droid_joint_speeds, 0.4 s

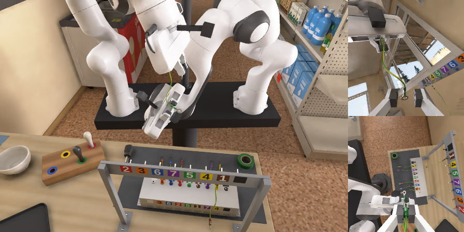R joints 72 -20 -35 120 2 56 -39, 494 -44 429, 15 39 -91, 96 -27 4, 7. L joints 44 39 23 115 -130 138 93, 479 -76 283, 64 30 71, 74 -49 -46, 26. Camera 977 -63 696, -75 -1 -67, 1 100 -2

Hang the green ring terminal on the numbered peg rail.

[0.00, 0.00, 0.00, 0.00, 0.00, 0.00, 0.00, 1.00, -0.03, -0.04, -0.01, 0.01, -0.02, -0.05, -0.01, 0.68]
